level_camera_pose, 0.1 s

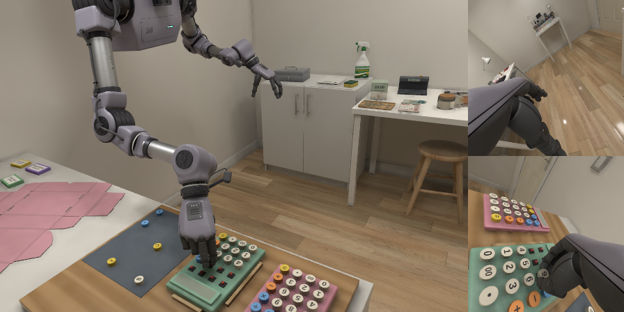R -97 523 595, 0 100 0, 12 0 -99, 14, tips 15 32 124, 22 60 126, 5 60 125, -12 42 56, -28 40 51. L 112 386 1453, 0 100 0, -92 0 40, 96, tips 15 12 123, 26 -105 124, 5 -106 125, -16 -106 122, -40 -102 103. Base. Camera 588, -3 42 91, 100 8 0
R476631399500600500512500401014t500500500i500500500m500500500r500500500l500500500 L528596613500600500408500540096t500500500i500500500m500500500r500500500l500500500 B500500500

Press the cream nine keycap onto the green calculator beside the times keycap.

R476631399500600500512500401001t501510497i499493498m500496499
